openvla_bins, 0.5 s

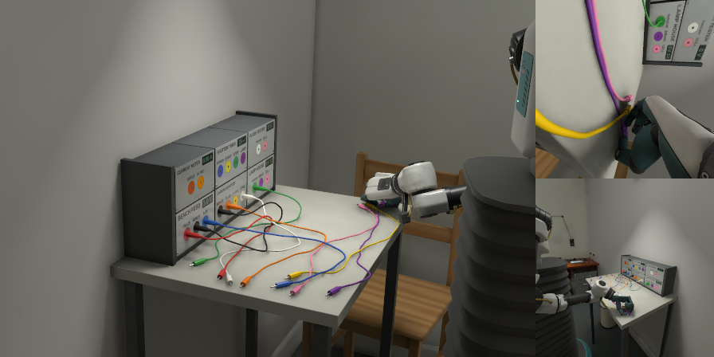R 311 71 1856, 22 40 89, -94 -16 31, 7, tips 16 31 106, 18 63 108, 6 43 74, -10 40 66, -22 40 59. Base. Camera 621, 2 -95 -30

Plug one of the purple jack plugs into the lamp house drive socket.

128 128 128 128 128 128 0 129 132 128 130 122 128 128 128 128 128 128 128 128 128 128 128 128 128
